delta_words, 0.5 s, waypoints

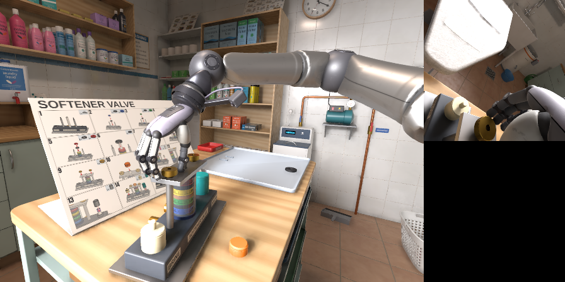R -72 120 343, 1 100 1, -74 1 -67, 36, tips 13 15 104, 18 63 105, 4 63 105, -10 64 103. Base. Camera 271, 0 19 98, 100 -3 0

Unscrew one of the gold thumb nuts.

R up 1 near 2 cw 54 tipleft 1 close 1t500501500i500500500m500500500r500500500 B500500500
